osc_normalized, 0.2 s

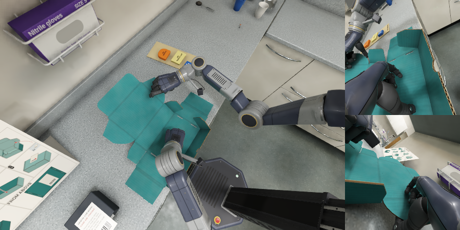R 651 -88 65, 46 39 -80, 23 82 53, 30, tips 16 16 107, 16 78 108, 6 43 74, -10 40 66, -21 39 59. L 447 31 17, 0 0 -100, -34 94 0, 49, tips 16 -3 125, 15 -89 125, 6 -44 73, -10 -41 64, -21 -39 58. Base. Camera 410 200 694, 18 -37 -91, -83 -55 6

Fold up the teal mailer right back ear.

[-0.066, -0.002, 0.101, 0.060, -0.216, 0.028, 0.37, 0.000, 0.000, 0.000, 0.000, 0.000, 0.000, 0.000, 0.000, 0.000, 0.000, 0.000, 0.000, 0.000, 0.000, 0.000, 0.000, 0.000, 0.000, 0.000, 0.000, 0.000, -0.06, 0.000, 0.000, 0.000, 0.000, 0.000, 0.000, 0.000, 0.000, 0.000, 0.000, 0.000, 0.000, 0.000, 0.000, 0.000, 0.000, 0.000, 0.000]
